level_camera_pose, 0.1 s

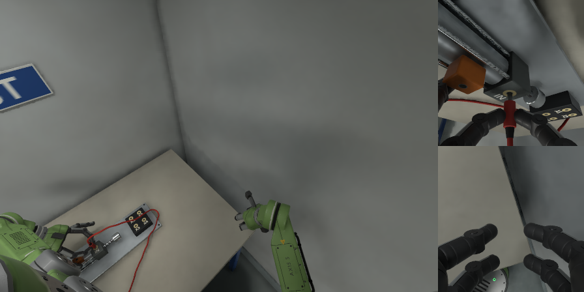R 111 752 314, -20 91 38, 88 0 47, 26, tips 18 -21 146, 18 21 146, -18 21 146, -18 -20 146. L -495 789 217, 57 82 4, -7 -1 100, 126, tips 18 87 139, 18 -62 150, -18 -12 146, -18 11 146. Base. Camera 871, 0 73 68, 100 0 0
R528688329480591538588500547026t500500500i500500500m500500500r500500500 L376697304557582504493499600126t500500500i500500500m500500500r500500500 B500500500

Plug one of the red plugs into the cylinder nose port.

L377699304557582504493499600126t500503499i500492497m500536478r500465477
